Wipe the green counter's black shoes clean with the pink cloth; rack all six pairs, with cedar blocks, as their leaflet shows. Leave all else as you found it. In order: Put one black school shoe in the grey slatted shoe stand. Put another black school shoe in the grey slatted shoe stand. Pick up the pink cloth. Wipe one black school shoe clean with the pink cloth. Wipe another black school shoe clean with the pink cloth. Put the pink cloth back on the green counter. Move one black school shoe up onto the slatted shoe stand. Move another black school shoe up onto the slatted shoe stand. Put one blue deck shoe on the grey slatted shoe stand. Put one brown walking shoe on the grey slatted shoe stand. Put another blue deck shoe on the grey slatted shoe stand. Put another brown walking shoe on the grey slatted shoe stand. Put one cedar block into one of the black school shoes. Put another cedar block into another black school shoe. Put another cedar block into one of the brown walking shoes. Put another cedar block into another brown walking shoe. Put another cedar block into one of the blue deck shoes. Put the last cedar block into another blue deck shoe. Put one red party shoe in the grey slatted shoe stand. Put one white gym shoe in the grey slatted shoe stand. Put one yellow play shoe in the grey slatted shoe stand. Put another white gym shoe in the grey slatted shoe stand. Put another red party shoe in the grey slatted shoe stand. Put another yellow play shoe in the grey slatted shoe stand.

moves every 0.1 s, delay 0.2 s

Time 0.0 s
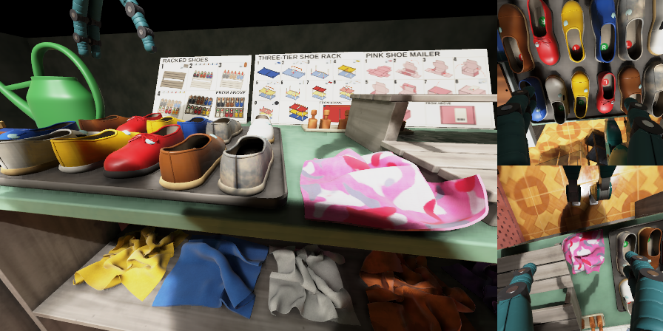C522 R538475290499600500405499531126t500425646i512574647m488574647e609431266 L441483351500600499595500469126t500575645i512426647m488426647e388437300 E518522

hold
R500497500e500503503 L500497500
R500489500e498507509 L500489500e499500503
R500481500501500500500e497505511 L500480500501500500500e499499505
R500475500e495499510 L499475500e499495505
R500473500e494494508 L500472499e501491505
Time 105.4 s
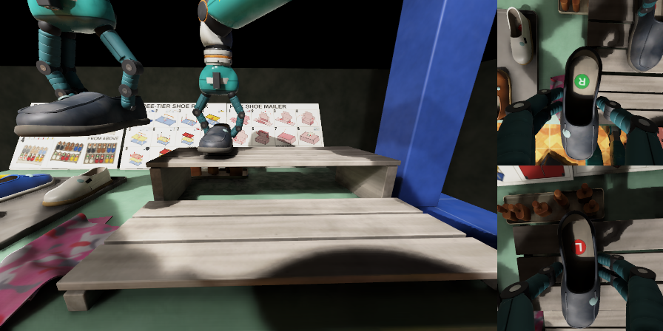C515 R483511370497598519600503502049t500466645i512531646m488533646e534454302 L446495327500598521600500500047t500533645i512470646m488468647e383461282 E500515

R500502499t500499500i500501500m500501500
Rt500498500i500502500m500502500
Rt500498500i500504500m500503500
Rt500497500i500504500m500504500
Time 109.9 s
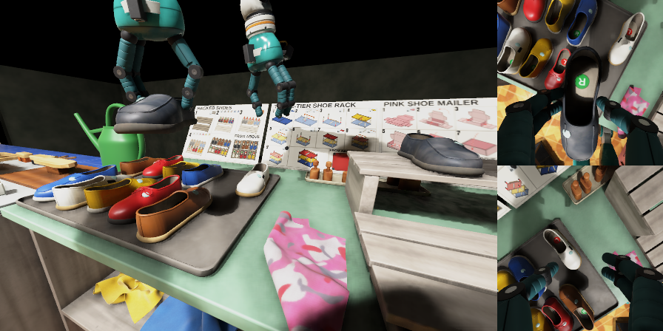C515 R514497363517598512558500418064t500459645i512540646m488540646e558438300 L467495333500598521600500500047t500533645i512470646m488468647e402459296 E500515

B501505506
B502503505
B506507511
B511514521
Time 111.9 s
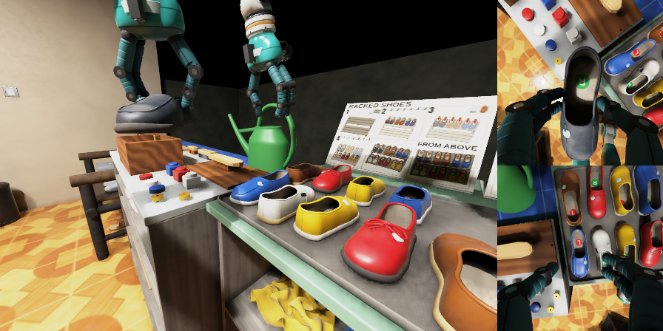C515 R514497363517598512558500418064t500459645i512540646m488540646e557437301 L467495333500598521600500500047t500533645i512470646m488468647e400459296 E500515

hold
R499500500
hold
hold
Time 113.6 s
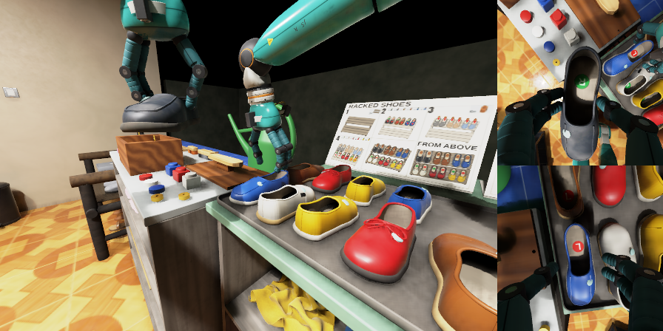C515 R515530364517598512557500418064t500459645i512540646m488540646e557454306 L468495334500598521600500499047t500533645i512470646m488468647e401458297 E500515

hold
R499507500500499500500
R499514500
R500521500500499500500
R500523500t500504500i500496500m500496500
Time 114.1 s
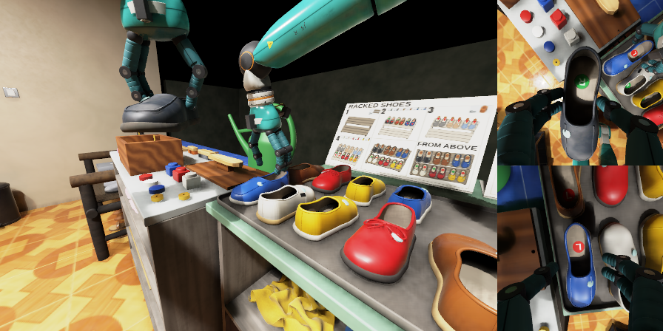C515 R515532364517598512558500418064t500459645i512540646m488540646e556454306 L468495334500598521600500499047t500533645i512470646m488468647e401458297 E500515

R500521500t500505500i500495500m500495500
R500516500t500505500i500495500
R500508500t500505500i500495500m500495500
Rt500505500i500495500m500495500
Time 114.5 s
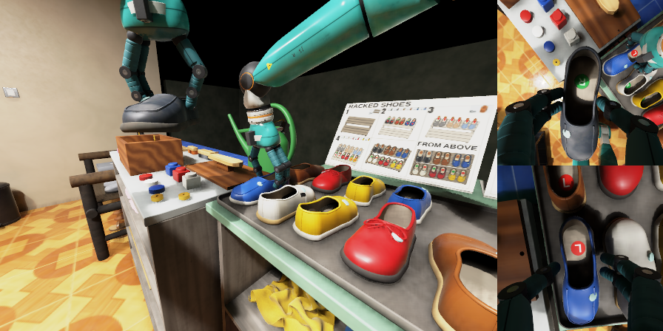C515 R515540364517598512558500419057t500463645i512537646m488536646e556459307 L468495334500598521600500499047t500533645i512470646m488468647e401458297 E500515

Rt500499500i500495500
Rt500499500i500495500m500501500
Ri500499500
Rt500511498i500495499m500494499
R500499500t500521495i500488497m500485497
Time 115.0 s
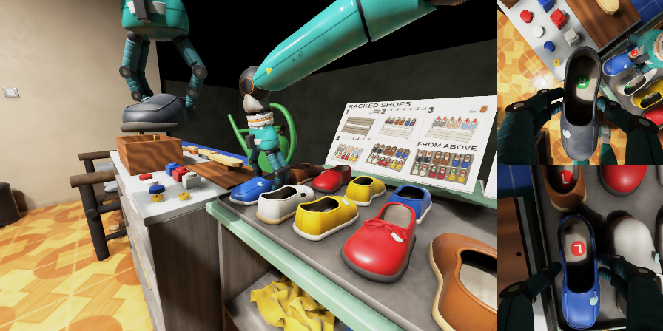C515 R515542364517598512558500419052t500463646i512531647m488534646e555461307 L468495334500598521600500499047t500533645i512470646m488468647e401458297 E500515

R500490500t500527492i500481495m500480496
R500478499500499500500
R504462500500498500500t500525492i500480495m500479495
R512452500499497500500e515470494 L501500500
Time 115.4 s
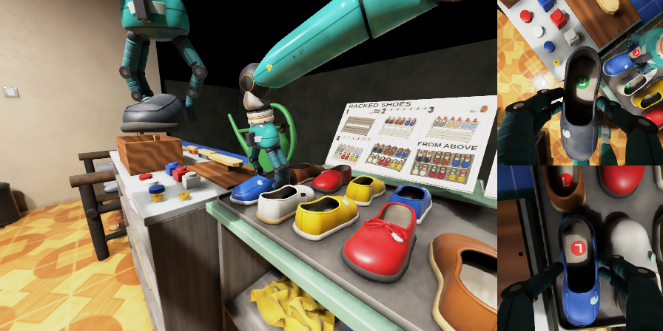C515 R515539364517598512558500419048t500467645i512531646m488533646e556460307 L468495334500598521600500499047t500533645i512470646m488468647e401459297 E500515

R530456500499493501500e531469493 L508500505
R548467500499488501500 L517500513
R560477501499485501500 L531499525
R563479502499483501500 L542498535
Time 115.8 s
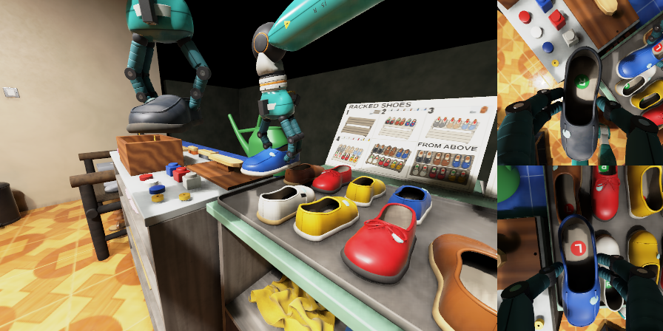C515 R524521364516598513565500424048t500467645i512531646m488533646e564448305 L471496336500598521600500499047t500533645i512470646m488468647e403459298 E500515

R565481501499483501500 L548500540
R565481501500483500500 L550499541
R564481501500483500500e543494477 L550499540
R563481500500484500500e538496477 L546499537
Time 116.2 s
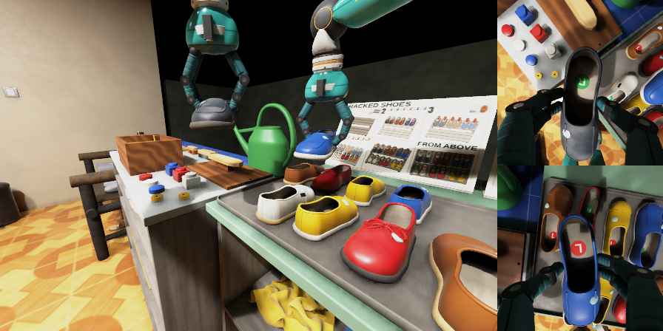C515 R551512364511598515582500442048t500467645i512531646m488533646e587443297 L489495350500598520600500499047t500533645i512470646m488468647e421458305 E500515

R563481501500484500500e533497477 L535499529
R564481501500483500500 L523500519
R564480501500483500500 L511499510
R564480501501483500500
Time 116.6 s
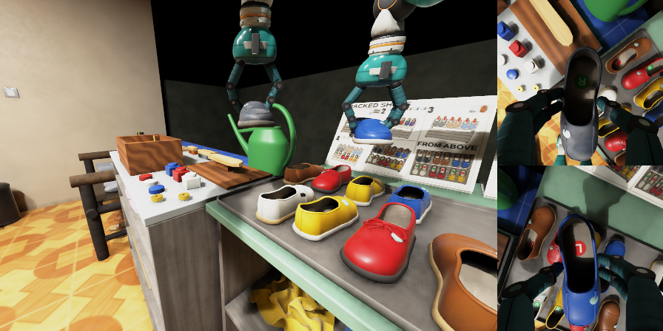C515 R579504365507598518593500464048t500467645i512531646m488533646e604441287 L506495364499598520600501499047t500533645i512470646m488468647e448456307 E500515

R563482501501483499500
R560482501501484499500
R546486501501488499500
R531491501501492499500
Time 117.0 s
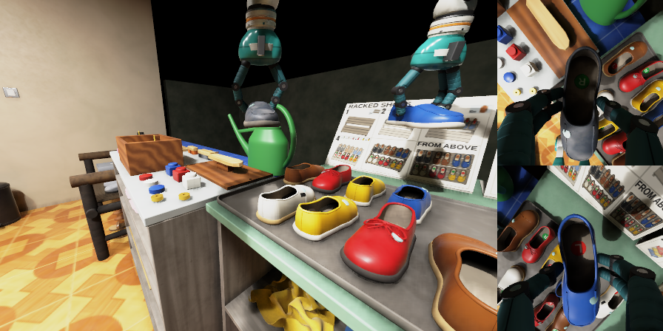C515 R607496365502598520599500488048t500467645i512531646m488533646e614443279 L508495366500598521600500499047t500533645i512470646m488468647e452455307 E500515

R514495501
R504498500
R500500500500499500500
hold
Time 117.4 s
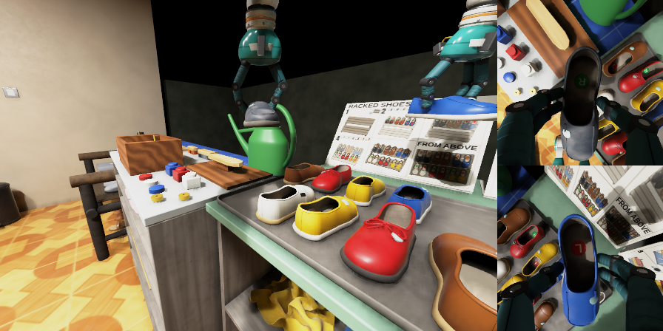C515 R618493365500598521600500498048t500467645i512531646m488533646e615444278 L508495366500598521600500499047t500533645i512470646m488468647e452455307 E500515

hold
hold
B497497492
B493491478
R502499498 B488485462
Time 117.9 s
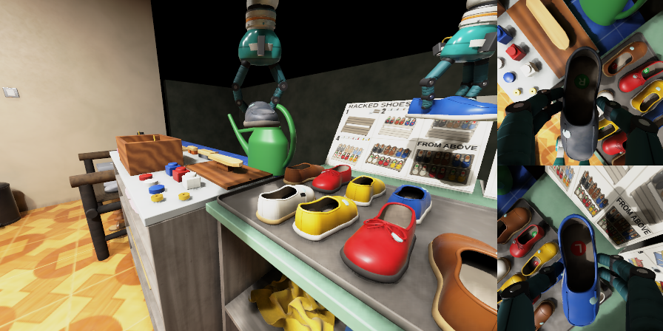C515 R618493365500598521600500499048t500467645i512531646m488533646e615444278 L508495366500598521600500499047t500533645i512470646m488468647e452455307 E500515

B483480449
B479477438
B477475432
B477474431
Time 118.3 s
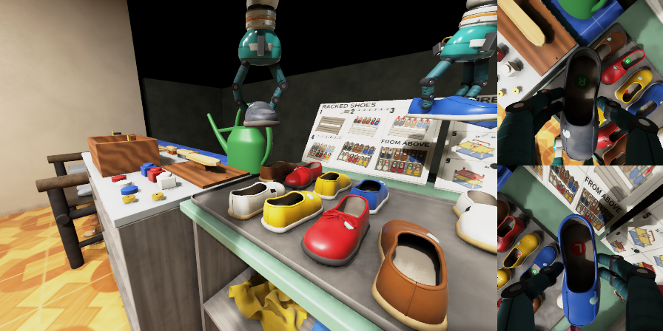C515 R618493365500598521600500499048t500467645i512531646m488533646e616444278 L508495366500598521600500499047t500533645i512470646m488468647e452455306 E500515

B478475434
B480478440
B483482450
B488487465
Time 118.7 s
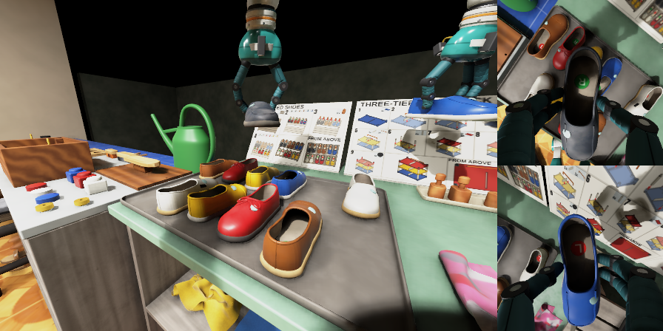C515 R618493365500598521600500499048t500467645i512531646m488533646e615444278 L508495366500598521600501499047t500533645i512470646m488468647e452455307 E500515

B494493481
B498496491
B499493487
B498487472
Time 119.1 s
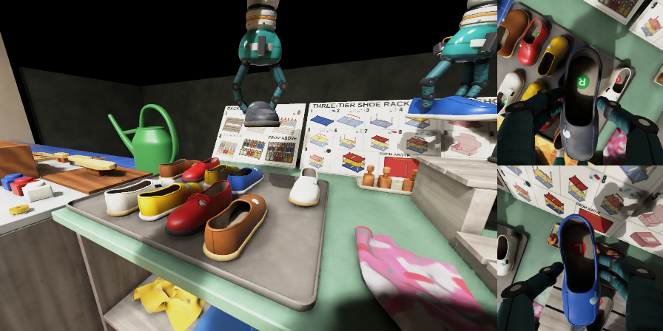C515 R618493365499598521600501499048t500467645i512531646m488533646e615444279 L508495366499598521600501499047t500533645i512470646m488468647e452455307 E500515

B495479456
B492473444
B491469437
B491467433
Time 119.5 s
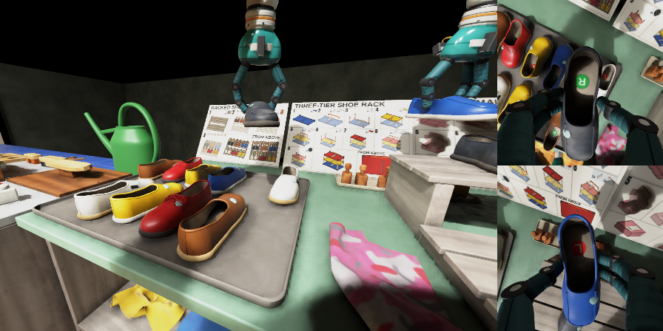C515 R618493365500598521600500499048t500467645i512531646m488533646e616444278 L508495366500598521600500499047t500533645i512470646m488468647e453455306 E500515

B491468433
B491470437
B493474445
B494479456
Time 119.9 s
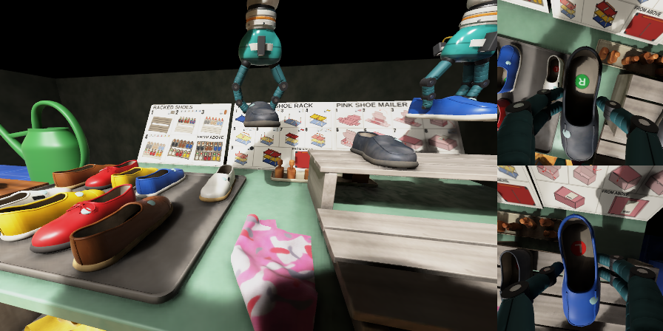C515 R618493365500598521600500499048t500467645i512531646m488533646e615444278 L508495366500598521600500499047t500533645i512470646m488468647e452455306 E500515

B496486470
B498493485
hold
hold
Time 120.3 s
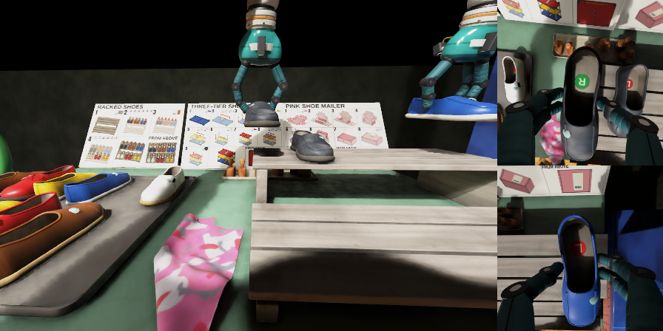C515 R618493365499598521600501499048t500467645i512531646m488533646e615444278 L508495366499598521600501499047t500533645i512470646m488468647e452455307 E500515

hold
hold
hold
hold
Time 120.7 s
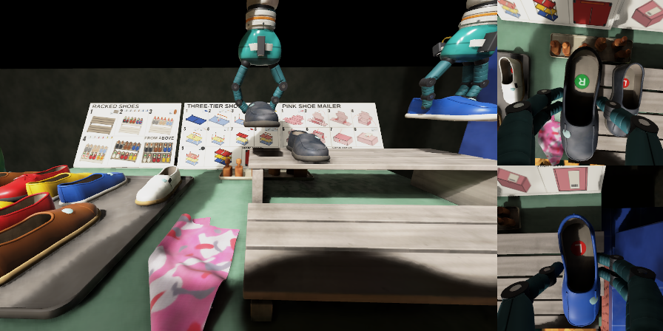C515 R618493365500598521600500499048t500467645i512531646m488533646e616444278 L508495366500598521600500499047t500533645i512470646m488468647e452455306 E500515

hold
R505502497500501501500 L509502500499501500500
R511507493500502502500 L518507500498502500500
R514519492499502502500 L518521500
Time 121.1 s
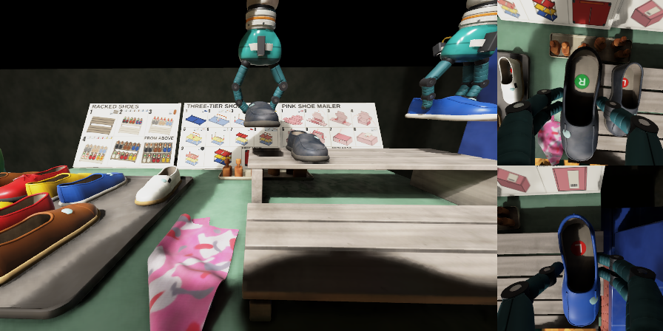C515 R618493365500598521600500499048t500467645i512531646m488533646e616444278 L508495366500598521600500499047t500533645i512470646m488468647e452455307 E500515

R511529494499502502500 L511533500500501501500
R505532497 L503534500
R500529499 L501526500
R500524499 L500520500
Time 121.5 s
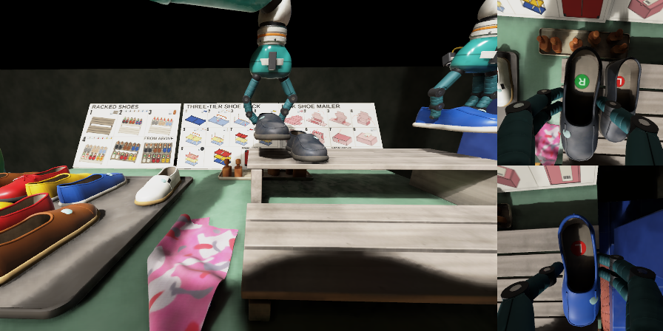C515 R623501363498598520600503496048t500467645i512531646m488533646e619447276 L514504366499598520600501497047t500533645i512470646m488468647e459459306 E500515

R500518499 L500515499
R500513500 L500508499
R500511500t500519495i500485496m500484496 L499503500t500480495i500514497m500516496
R500507500t500506499i500495499m500494499 Lt500493499i500505499m500506499
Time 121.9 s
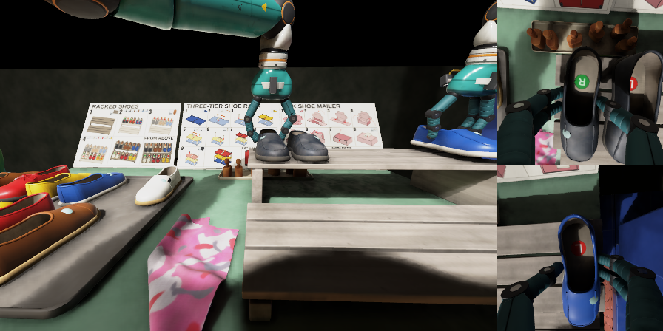C515 R623512362498598520600503496048t500467645i512531646m488533646e621451275 L514514366499598520600501497047t500533645i512470646m488468647e458464307 E500515

R500503500t500499500i500501500m500501500 Lt500501500i500499500m500499500
R500503500500500501500t500499500i500503500m500502500 Lt500502500i500498500m500498500
R500502500t500498499i500504500m500504500 L500502500t500503500i500497500m500497500
Rt500497499i500504500m500504500 Lt500503500i500496500m500496500
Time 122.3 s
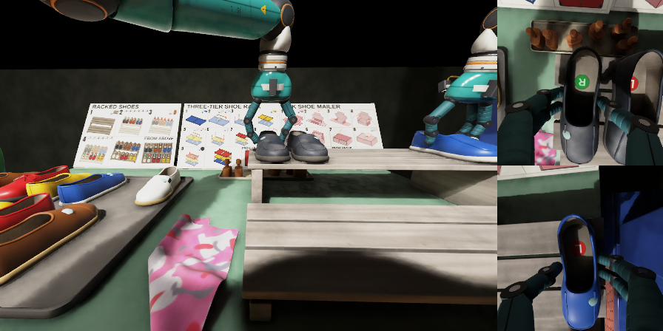C515 R623514362498598520600503496050t500465645i512531646m488533646e621452276 L514514366500598520600501497049t500534645i512469647m488467647e457465307 E500515

Rt500497500 Lt500503500i500495500m500496500
Ri500504500 Lm500498500
Lt500501500
hold
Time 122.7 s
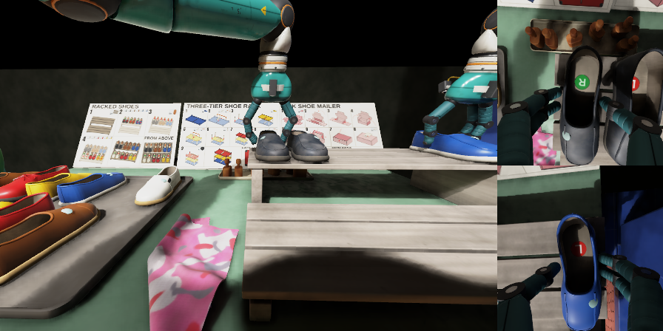C515 R623515362497598520600504496057t500462645i512535646m488537646e621452275 L514514366500598520600501497057t500538645i512465647m488463647e457465307 E500515

hold
R500491500i500501501 L500490500
R499480500 L500478500
R494468500 L499462500
R486463500t500498501i500501500m500502501 L496454500499500500500t500503500i500497500m500497500
